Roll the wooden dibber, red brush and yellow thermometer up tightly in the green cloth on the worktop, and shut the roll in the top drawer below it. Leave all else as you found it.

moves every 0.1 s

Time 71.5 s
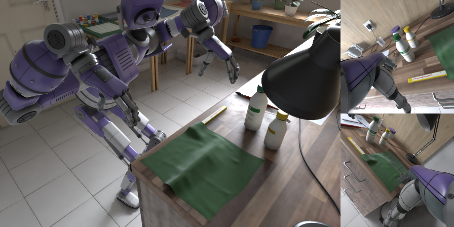C537 R465591375500600500590500457096t515488623i521606624m504606625r487607622e389593389 L542593434500600500409500542096t515512623i521394624m504394625r487393622e549554513

hold
Lm500502500
Li498500500m500519499r500511501
Li496500500m500544486r500542494
Li495500500m501554462r502563467
Lm502540457r503549448
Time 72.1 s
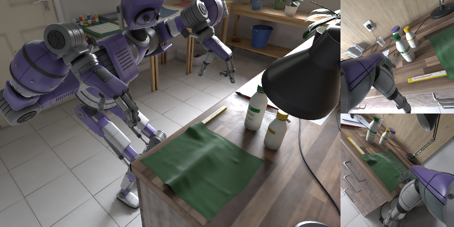C537 R465591375500600500590500457096t515488623i521606624m504606625r487607622e389593389 L542593434500600500409500542076t515512623i517395624m505448598r488451601e549554513

Li498500500m502516470r502522457
Lm501504488r501502478
Lm500501494r500500492
Lm500500495
hold
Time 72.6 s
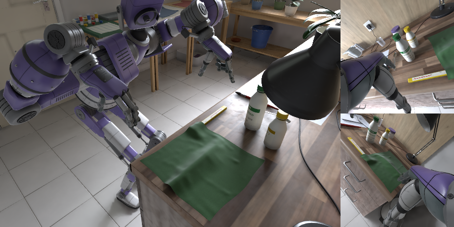C537 R465591375500600500590500457096t515488623i521606624m504606625r487607622e389593389 L542593434500600500409500543072t515512623i515394624m506456575r490460566e549554513

Ri501500500r500489501
Ri502500500m501500500r500458494
Ri502500500m502500500r502437467
Rm502500500r503451448
Rr502480458
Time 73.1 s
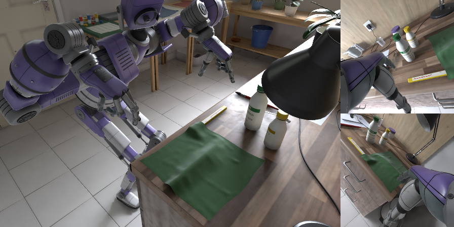C537 R465591375500600500590500457096t515488623i523605624m506606625r490540580e389593389 L542593434500600500409500543072t515512623i515394624m506456574r490460566e549554513

Rr501497480
Rr500499493
Rr500500495
L504501501500505500500t500494502i500505502
L509503503500513500500t500489502i500511502
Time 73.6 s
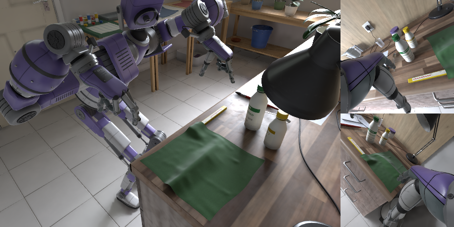C537 R464591375500600500590500457096t515488623i523606624m506606625r490540566e389593389 L543593434500600500412500547067t515509624i515398625m506456574r490460566e550554514

L513505504500518500500t500489501i500511501
L515506505500519500500t500490499i500512496
L514505504500519500500t500492496i500510491
L514505504500519500500t499490490i500512484
L514505504500520500500t501488483i501511486
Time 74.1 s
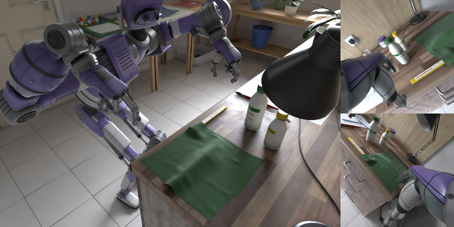C537 R465591375500600500590500457096t515488623i523606624m506606625r490540566e389593389 L550596436501600500433500574037t515491618i516420612m506456574r490460566e555562524

L514506505499519501500t501491486i501510492e506514518
L514505505499519501500t501490492i501510498e505513518
L515505505500520500500t501489498i501505500
L515505504500520500500t500495499i500505500
L515506504500520500500i500502500
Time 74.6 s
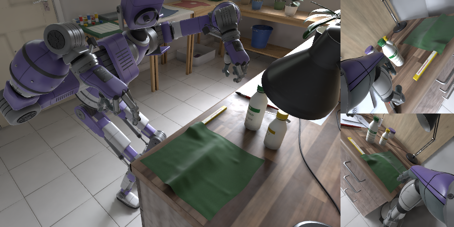C537 R465591375500600500590500457096t515488623i523606624m506606625r490540566e389593389 L558599438500600500463500593018t517477607i517431608m506456574r490460566e558570532

L514505504500519500500t500500499
L514505504500520500500t500499500
L514505504500520500500t500501500i500502499
L514506505500519500500t500496499i501506498m500500499r500499498
L514506505500519500500t500497500i500501500m500501500r500499500
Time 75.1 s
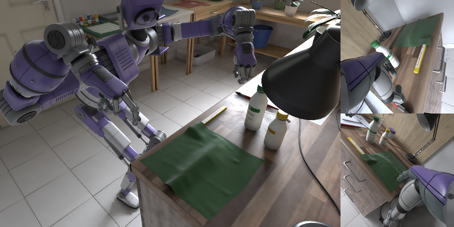C537 R465591375500600500590500457096t515488623i523606624m506606625r490540566e389593389 L565601440500600500497500600014t517475606i518435607m506456574r490460565e559577534

L514505504500520500500t500495499i500503499m500500499r500500499
L514505504500520500500t500499501i499497501m500500501r500500501
L514505504500519500500e500504491
L514506504500520500500
L514506504500520500500i500499500
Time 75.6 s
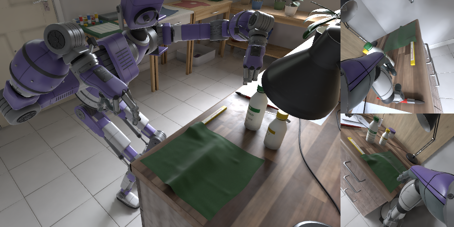C537 R465591375500600500590500457096t515488623i523606624m506606625r490540566e388593389 L572604442499600500533500594014t517473607i517432608m506457574r490460566e560581530

L514506504500520500500
L515506504500519500500
L515507503500519499500
L516509502500519499500
L518514498500517499500
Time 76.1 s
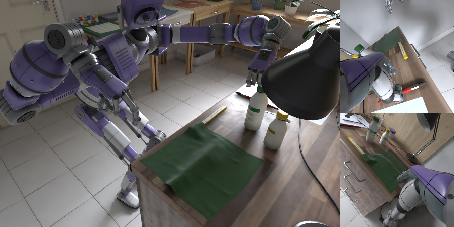C537 R465591375500600500590500457096t515488623i523606624m506606625r490540566e388593389 L580608444499600499563501578014t517473607i517432608m506457574r490460566e558582518

L519522493500512500500
L514520492501507500500
L507511496501503499500
L502502499
hold
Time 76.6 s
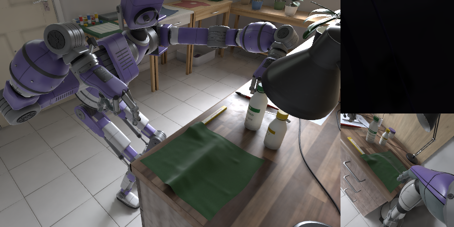C537 R465591375500600500590500457096t515488623i523606624m506606625r490540566e388593389 L585614442500600500570500572014t517473607i517432608m506457574r490460566e555581506

hold
L500500501
L500500503 B501499499
L501500505 B502498498
L501500507500499500500 B502497496
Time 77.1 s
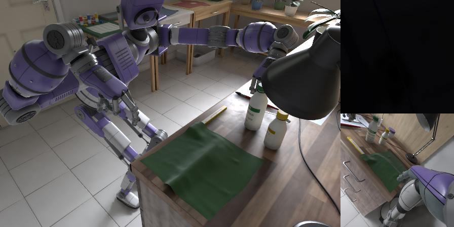C537 R464591374500600500590500457096t515488623i523606624m506606625r490540566e388593389 L585614442500600500570500572014t517473607i517432608m506457574r490460566e555582507

L501500510 B503496495
L501500513500499500500 B503495494
L502500515500499500500 B504493493
L502500517500498501500 B505492491
L501500519500498501500e506502524 B506492490
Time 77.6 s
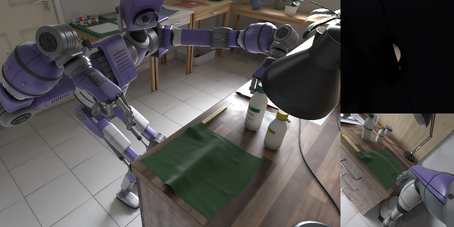C537 R461591370500600500589500455096t515488623i523606624m506606625r490540566e386593387 L585614442500600500570500572014t517473607i517432608m506457574r490460566e559584510

L502500521500498500500 B506492490
L502500524500498500500 B507490489
L502500525500497500500 B507489488
L502500526500497501500 B508489486
L502500529500497501500 B508488486
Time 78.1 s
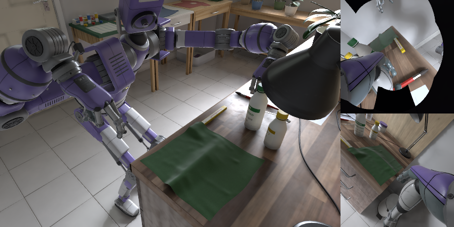C537 R457591362500600500587500451096t515488623i523606624m506606625r490540566e382593383 L585614442500600500569500572014t517473607i517432608m506457574r490460566e563586513

L503500530500497500500 B509488485
L503500531500497500500 B509487485
L502500532500497500500e500501532 B509486484
L503501533500497501500 B509486484
L503500534500497500500 B510486483
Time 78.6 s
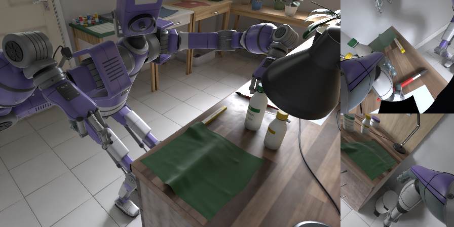C537 R450591354500600500584500446096t515488623i523606624m506606625r490540566e377593378 L585614442500600500569500572014t517473607i517432608m506457574r490460566e566588515

L503500535501497501500 B510486483
L503500533501497501500 B510486483
L502500535500497500500 B510485483
L502500534500497500500 B510485483
L503500535500496500500 B510485483
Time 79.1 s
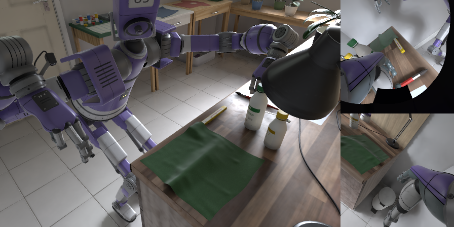C537 R442591344500600500581500441096t515488623i523606624m506606625r490540566e371593373 L585614442500600500570500572014t517473607i517432608m506457574r490460566e566590514

L503500533500497501500e492498530 B510486484
L504500535500497500500 B510486484
L503500533501497500500 B510486483
L502500532501497500500 B509486484
L502500531500497501500 B509487484
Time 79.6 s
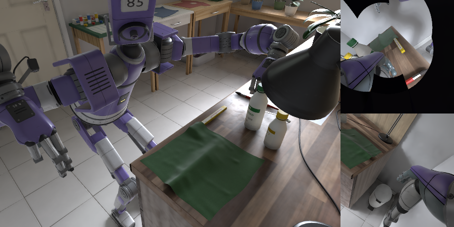C537 R435591335500600500577500436096t515488623i523606624m506606625r490540566e365593369 L585614442500600500570500572014t517473607i517432608m506457574r490460566e565589513

L503500530500497500500 B509488486
L503500529500497500500 B509488486
L503500526500497500500 B508488487
L501500524 B507489487
L501500523500498500500 B506490488
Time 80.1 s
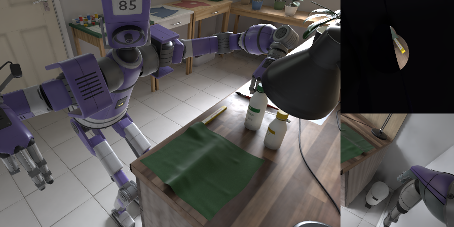C537 R428591329500600500574500432096t515488623i523606624m506606625r490540566e360593365 L585614442500600500570500571014t517473607i517432608m506457574r490460566e562589511

L502500522500498501500 B506491490
L502500519501498501500 B506492491
L502500516501498500500 B505493492
L502500514 B504494492
L501500513500499500500 B504495494
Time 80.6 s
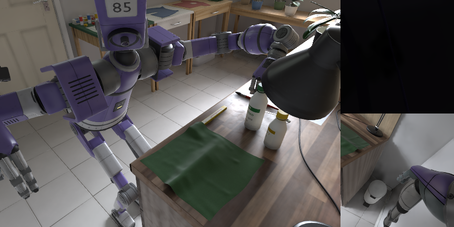C537 R423591325500600500572500430096t515488623i523606624m506606625r490540566e356593363 L585614441500600500570500571014t517473607i517432608m506457574r490460566e560588509

L501500510500499500500 B503496495
L501500507 B502497496
L500500504 B501498497
L500500503
hold
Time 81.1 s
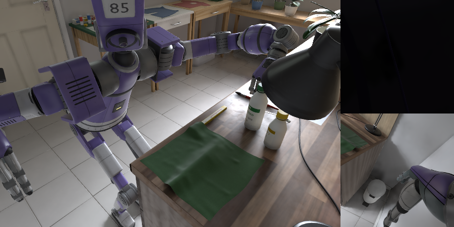C537 R421591324500600500571500429096t515488623i523606624m506606625r490540566e355593362 L585614441500600500570500571014t517473607i517432608m506457574r490460566e559588508

hold
hold
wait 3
R500501500e499498502 L500501500e499497501
Re497496504 Le499495501
Re497494506 Le498493502
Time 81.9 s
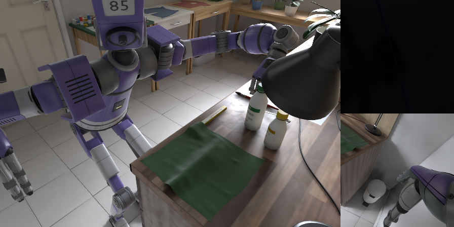C537 R422591324500600500571500429096t515488623i523606624m506606625r490540566e354592363 L585615441500600500570500571014t517473607i517432608m506457574r490460566e559587508

Re496494506 Le498492502
Re496492508 Le498490502
Re495491509 Le498489502
Re495490509 L500501500e498488502
Re495489510 Le498486502
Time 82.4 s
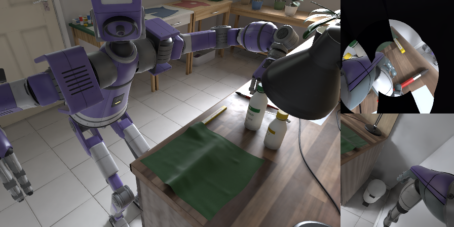C537 R422591324500600500571500429096t515488623i523606624m506606625r490540566e352588367 L585615441500600500570500571014t517473607i517432608m506457574r490460566e558582509

Re495488510 Le498485502
Re495487510 Le498485502
R500501500e496489509 Le498487502
Re496489508 Le498487501
Re496489508 Le498487501
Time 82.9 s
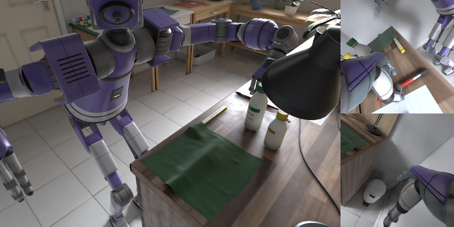C537 R422591324500600500571500430096t515488623i523606624m506606625r490540566e350582372 L585615441500600500570500571014t517473607i517432608m506457574r490460566e557575510

Re496489508 Le499487500
Re497489507 Le499488500
Re497489507 Le499487500
Re497488507 Le499487500
Re497488507 L500501500e499488500
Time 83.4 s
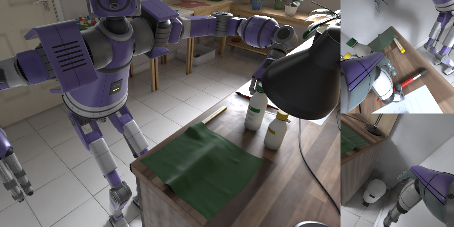C537 R422591324500600500571500430096t515488623i523606624m506606625r490540566e348576376 L585615442500600500570500571014t517473607i517432608m506457574r490460566e556568510

Re497488507 Le499488499
Re497486507 Le499486499
Re497485507 Le499485499
Re497485506 Le499485498
Re497484506 Le499484498
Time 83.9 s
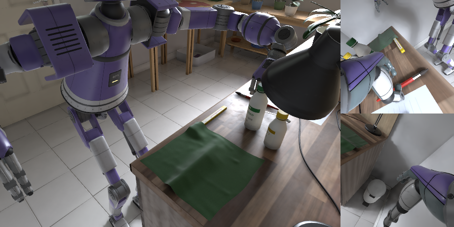C537 R422591324500600500571500430096t515488623i523606624m506606625r490540566e347569379 L585615442500600500570500571014t517473607i517432608m506457574r490460566e556561509

Re497483506 Le499485497
Re496482505 Le499484496
Re497482504 Le499484496
R500500500e497482503 Le499484495
Re497482503 L500499500e498485495
